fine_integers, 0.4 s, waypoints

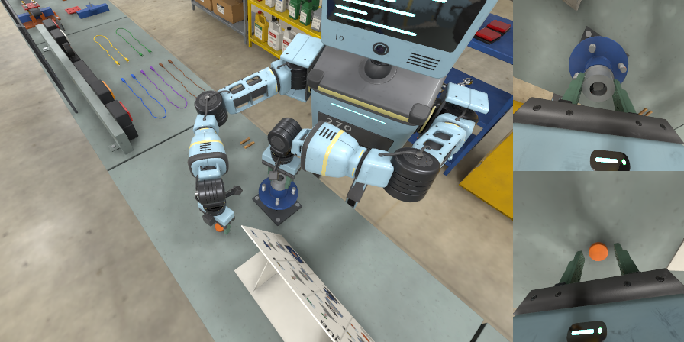R 579 -244 21, 1 1 -100, 9 100 1, 55. L 390 -127 144, 0 0 -100, -2 -100 0, 49. Base. Camera 870 83 882, -51 -32 -80, -53 85 0
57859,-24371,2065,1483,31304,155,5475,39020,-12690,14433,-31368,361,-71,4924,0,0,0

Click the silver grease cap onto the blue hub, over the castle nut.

57929,-24435,1998,1482,31313,164,5475,39036,-12701,12613,-31338,359,-79,3923,-8,-14,-3
